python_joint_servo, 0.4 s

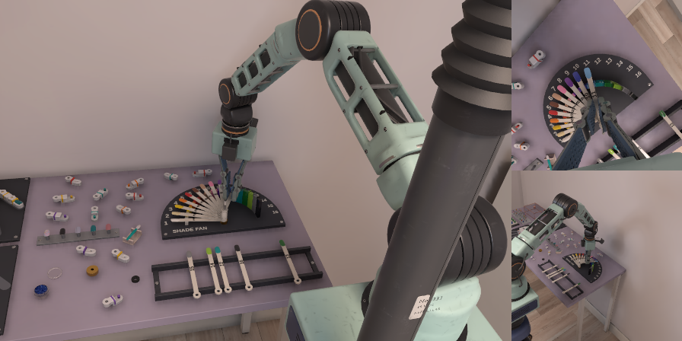R joints -9 60 7 77 -9 44 46, 608 130 850, 0 0 -100, -47 -88 0, 9. Torso joints 437. Base. Camera -345 382 1626, 77 -25 -58, -25 -96 9
arm.servo_j([-0.148, 1.052, 0.119, 1.340, -0.149, 0.762, 0.801])
arm.gripper.move(0.009)
torso.move(0.437)
base.move(0.000, 0.000, 0.000)

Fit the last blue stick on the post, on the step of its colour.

arm.gripper.move(0.024)
